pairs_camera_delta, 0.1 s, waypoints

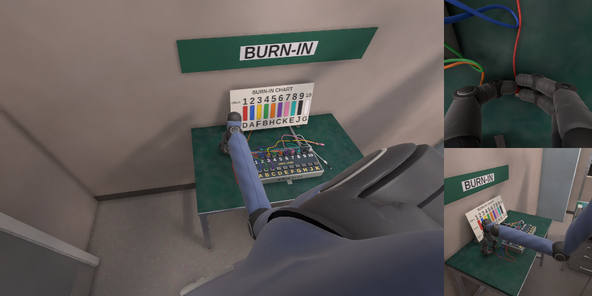R 56 24 1214, -2 63 77, -100 -1 -2, 0, tips 0 -13 159, 15 5 159, -15 13 160. Base. Head -35 50. Camera 953, 0 -64 -77

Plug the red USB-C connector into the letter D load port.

position x=-1 y=-13 z=-16 rotation rx=+0.0 ry=-0.6 rz=-0.6 grip=+1 thumb thumb_x=+0 thumb_y=+7 thumb_z=-4 index index_x=+0 index_y=-3 index_z=-2 middle middle_x=+0 middle_y=-6 middle_z=-2 | base forward=+0 left=+1 turn_left=+0.0 | head pan=+0.1 tilt=-0.1
